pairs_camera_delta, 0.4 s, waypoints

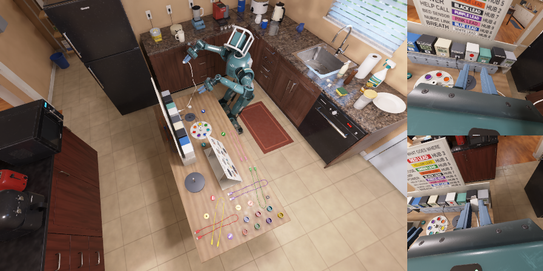R -175 -710 1675, -70 67 25, -50 -71 49, 17. L -37 -415 1643, -84 48 27, -29 -80 52, 27. Base. Camera 1508, -8 -53 -84

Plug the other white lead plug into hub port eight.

R: position x=-2 y=-1 z=+0 rotation rx=+0.0 ry=+0.0 rz=+0.0 grip=-17 | L: position x=+2 y=-2 z=-4 rotation rx=-0.1 ry=-0.3 rz=+0.1 | base forward=+0 left=+0 turn_left=+0.0
